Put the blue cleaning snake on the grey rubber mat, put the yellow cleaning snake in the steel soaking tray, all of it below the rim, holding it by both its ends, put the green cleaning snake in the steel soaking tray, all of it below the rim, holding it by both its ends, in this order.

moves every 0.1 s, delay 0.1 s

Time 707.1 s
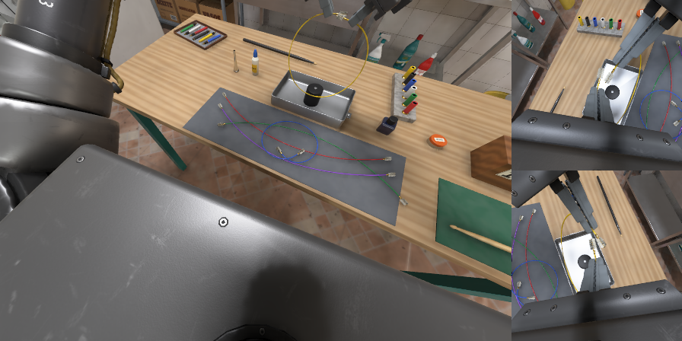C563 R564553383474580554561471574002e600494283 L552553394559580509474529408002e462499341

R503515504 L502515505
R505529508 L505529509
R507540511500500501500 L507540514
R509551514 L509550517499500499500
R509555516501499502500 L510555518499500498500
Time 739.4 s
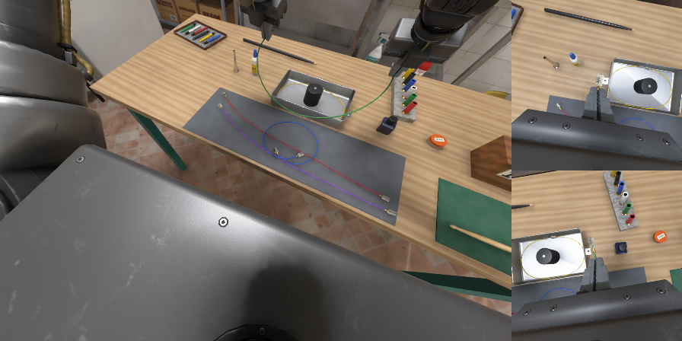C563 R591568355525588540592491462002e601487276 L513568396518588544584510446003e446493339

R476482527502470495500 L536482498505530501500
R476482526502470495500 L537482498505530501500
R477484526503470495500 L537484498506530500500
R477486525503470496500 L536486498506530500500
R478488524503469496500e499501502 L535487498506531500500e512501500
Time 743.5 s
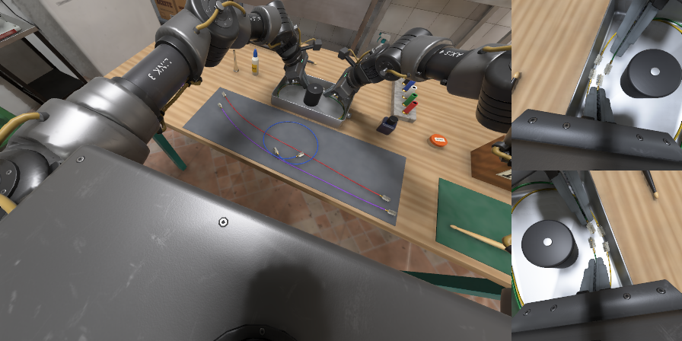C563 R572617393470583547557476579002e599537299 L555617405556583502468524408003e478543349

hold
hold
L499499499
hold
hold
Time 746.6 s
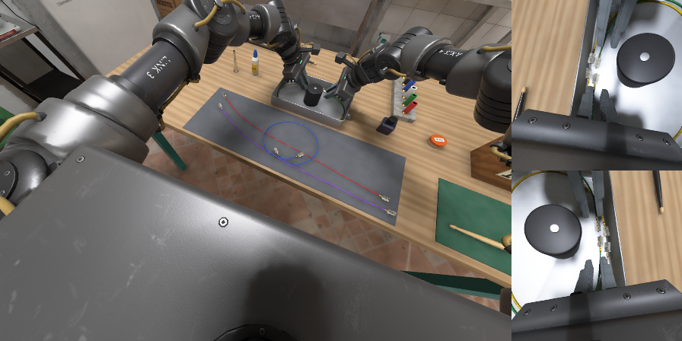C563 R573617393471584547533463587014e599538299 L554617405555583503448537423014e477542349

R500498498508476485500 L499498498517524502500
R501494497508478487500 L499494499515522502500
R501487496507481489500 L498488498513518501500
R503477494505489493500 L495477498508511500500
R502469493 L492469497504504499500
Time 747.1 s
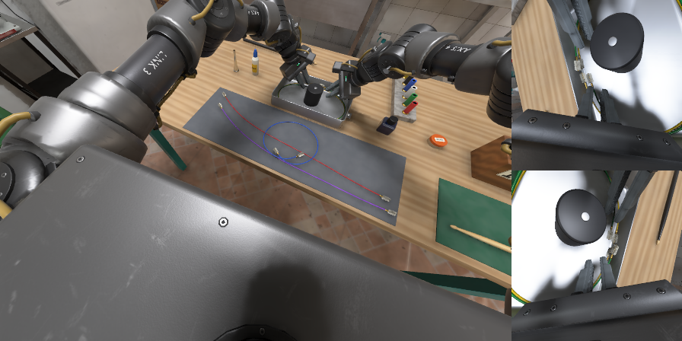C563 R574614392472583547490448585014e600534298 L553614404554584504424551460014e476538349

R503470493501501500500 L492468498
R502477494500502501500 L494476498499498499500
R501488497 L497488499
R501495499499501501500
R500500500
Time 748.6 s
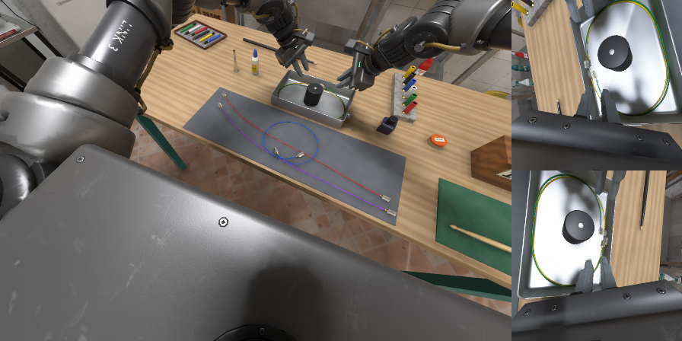C563 R576598384480583552518451585014e608519291 L547600402555583508430551451017e465523350

R505483477495530509500 L488490495495488500500
R505483477495531508509 L488490494495487500500
R505484477496531508500 L489490494494487500503
R505485477496531508500 L488490494494488500500
R506489475498531508500 L489490494494488500500e486494500
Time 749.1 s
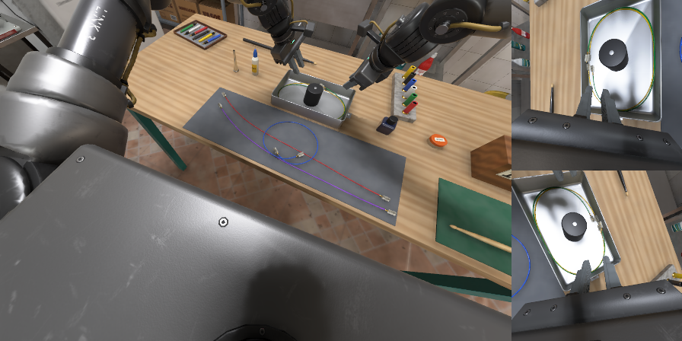C563 R578589373495585552564462567023e612511286 L541595399553584512442546433017e457518350

R505492474499531507500 L488491494495487500500e485494500
R506496472501531505500 L488491495495487500500e486493499
R506500471502531504500 L488491495495488500500e488493499
R506502471503532503500 L488490494494488500500
R506504471503532503500 L487490494495488501503
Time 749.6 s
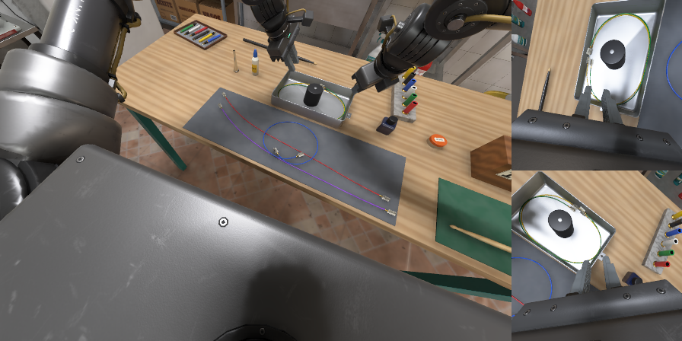C563 R581586360512585550592471526023e612507283 L536591397550585515458540418020e451515350

R506504470504532502500e481488505 L487490495495487501500
R506504469504532502500e473479503 L487491495495487500505
R506504468504532502500e467474502 L487491494494487499500
R506504468503532503500e466477502 L485491494494488499500
R506505468503532503500e466479502 L483491494494488499500
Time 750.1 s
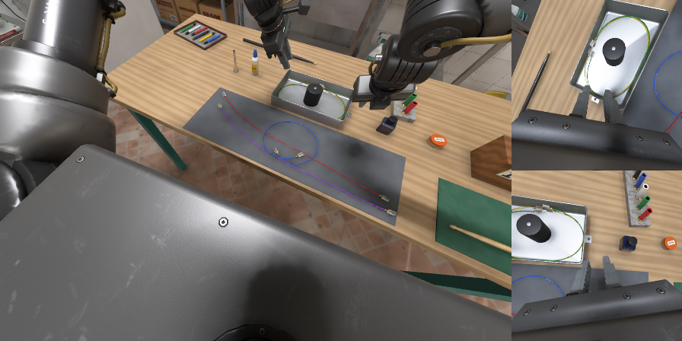C563 R584588345534583544593476473023e603500285 L529586394546587518477532408025e444512349

R506505468504532503500e472486503 L482493494495488499503
R506506467504533502500e474490503 L481493493495488499500
R505507466504533503503e477493503 L479493493495488499500
R505509466503533503500e481496503 L478493493494488498500
R504510467504532503500e482495503 L477493494494488498504
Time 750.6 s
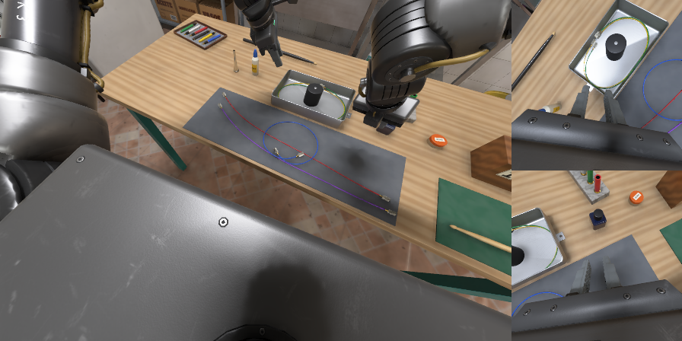C563 R587590330549583527567483428023e590493286 L521583391544587520497523403028e436509348

R503512467504532502500e486498503 L477494494494488498500
R504512467504532502500 L477493494495487498500
R503513466503532503500 L478494493495487498500
R503512466504532503500 L478493493494488498505
R503512467504532503503 L479493493494488498500
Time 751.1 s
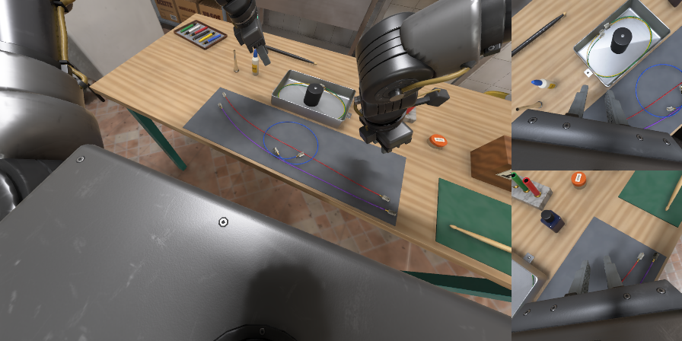C563 R589596313554584504521492403026e586493287 L510579388544587521518514403032e424509345

R502512467504532503500 L478493493494488498500
R502512468504531503500e519508499 L478494493495488498500
R501512469504530502500 L479494494495489498503
R501510473503526502500 L482494495496490499500
R500508478502521502500 L485496495496492499500
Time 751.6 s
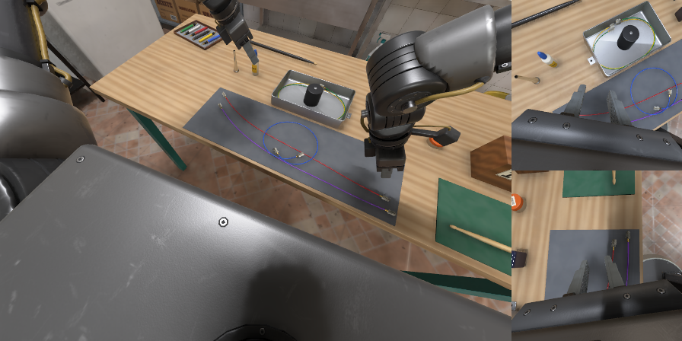C563 R590602298547587484470499405029e594498287 L499576385543588522538505407040e414509342

R501506485501515502500 L490497496497494499500
R501504490501510501500 L494498498498496499500
L497499499499498500500
R500500498
hold
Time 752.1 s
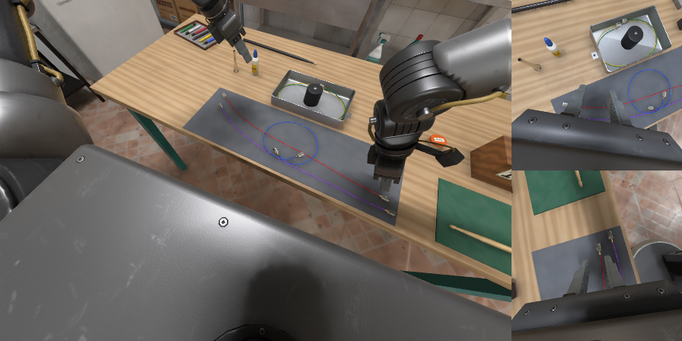C563 R590605291540588476448500415029e600500286 L494575383542588522546500411040e410509341

hold
R500500500
hold
R500500500500501500500
L501500500
R500500500
hold
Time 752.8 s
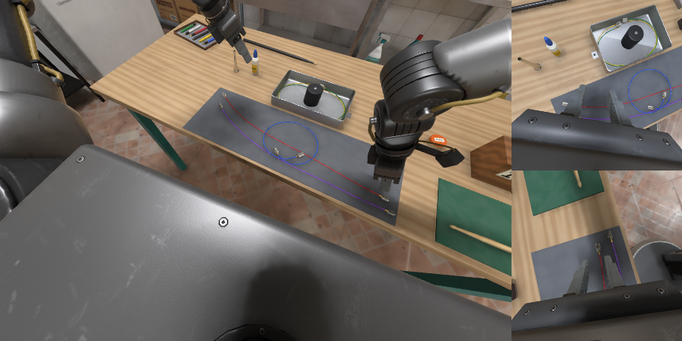C563 R590605291540588475447500415029e601500286 L495575383542588522546500411040e410509341

hold
R499505499500500500497
R499512499
R499521498500501500494
R499526498500502500492
R499527498e499521511
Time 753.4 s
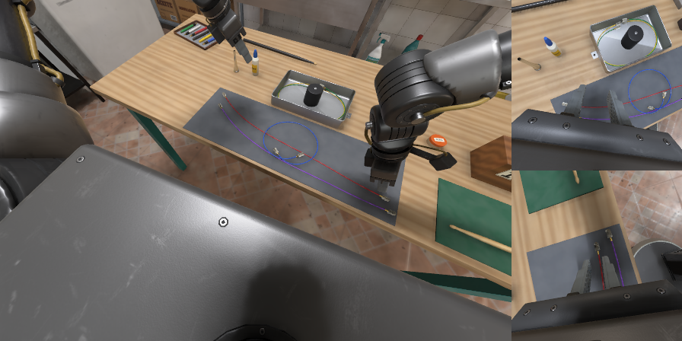C563 R590609291540588475447500415021e601504288 L495575383542588522546500411040e410509341

R499525499e498519510
R500518499500501500500e499514507
R499511500
R500504500
hold
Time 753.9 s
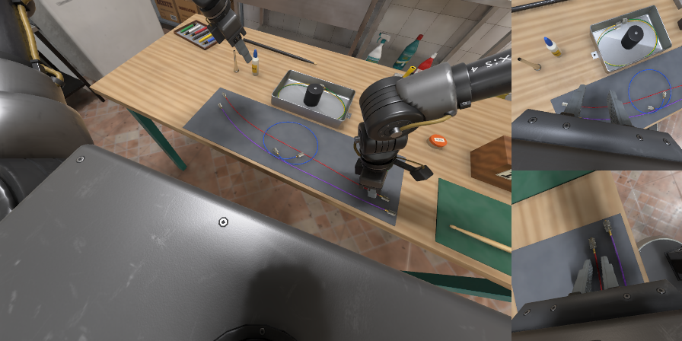C563 R590619290539588474445500416018e600512292 L495575383542588522546500411040e410509341

R500502500500500501482
hold
hold
hold
hold
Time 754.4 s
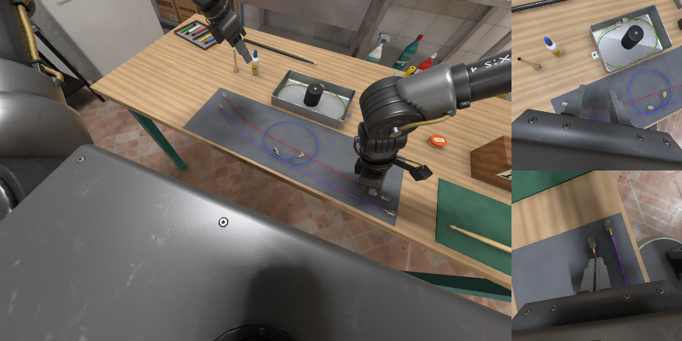C563 R590619290539588474445500417002e600512292 L495575383542588522546500411040e410509341

R500502498 L501499500
hold
hold
hold
R500499499
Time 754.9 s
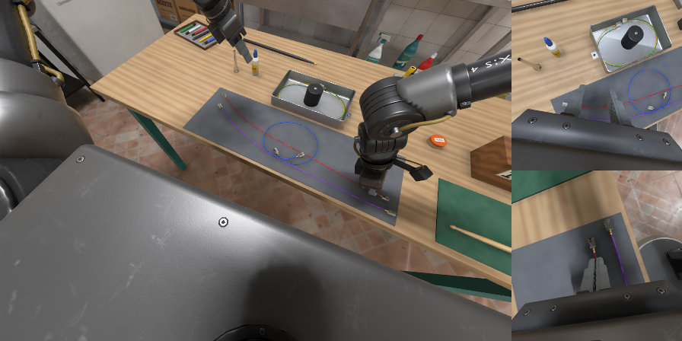C563 R590619290539588474445500416002e600512292 L495575383542588522546500411040e410509341

R500494499500499500500
R500485501
R500477503500498500500
R500473508500496500500 L499500500
R502474513500492500500
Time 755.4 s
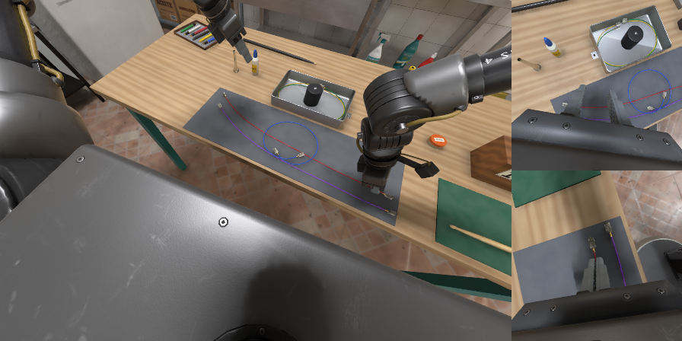C563 R589614291539588475446500416002e600508291 L495575383542588522546500411040e410509341

R505478519500488500500
R508483524500484500500
R510489529500481500500e492488496
R512494531500480500500
R513499532500479500500
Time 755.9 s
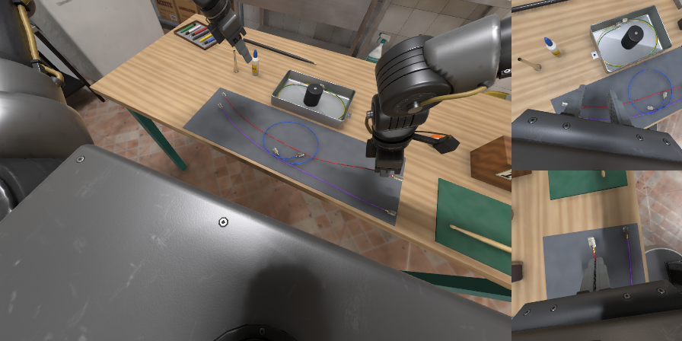C563 R592604300544588484465500406002e598500287 L495575383542588522546500411040e410509341

R514504530500479500500
R515510528500480500500
R514514525501483500500
R511519520501487500500
R508522514501490500500
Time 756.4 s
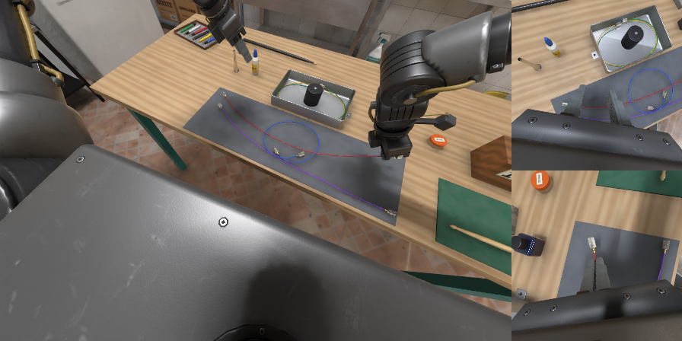C563 R599607314546589498497499400002e599502288 L495575383542588522546500411040e410509341

R505522508
R503521503
R502516500
R501511499
hold
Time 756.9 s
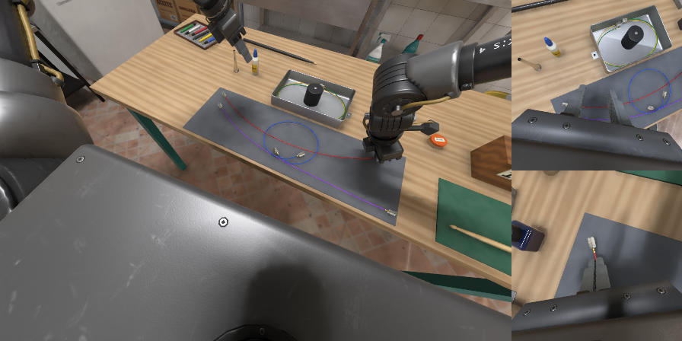C563 R601617318546589503506500400002e600510291 L495575383542588522546500411040e410509341

hold
hold
hold
R500500500500499500514
hold
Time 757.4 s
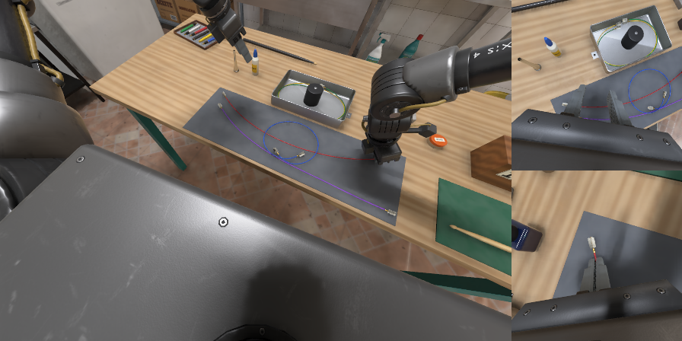C563 R601618318546589503506500400002e601511292 L495575383542588522546500411040e410509341

hold
hold
hold
hold
R500496500
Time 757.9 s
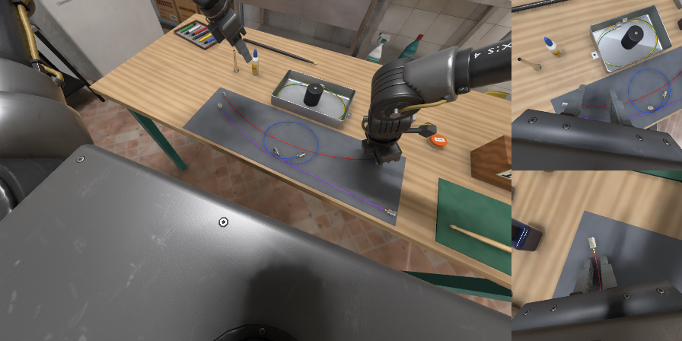C563 R601618318546589503507500400016e601511292 L495575383542588522546500411040e410509341

R500491499500501500500
R499484498500502500500
R498480494500504500500
R496476486500507500500
R494477476500510499503
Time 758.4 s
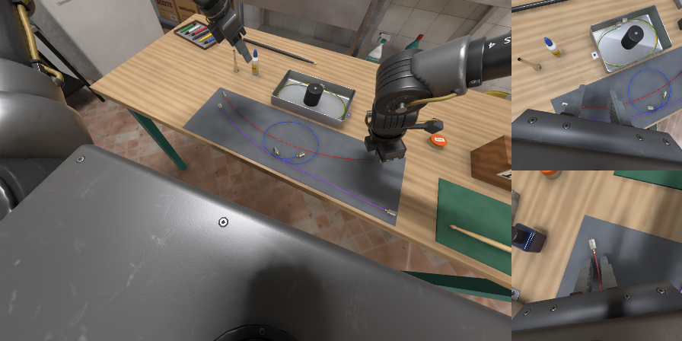C563 R601613317546589502505500400016e601507290 L495575383542588522546500411040e410509341

R490481463500515499500
R488487453499519500505
R485493445499522500500
R485496444499522500506e502494495
R486499448500520500500e501494496
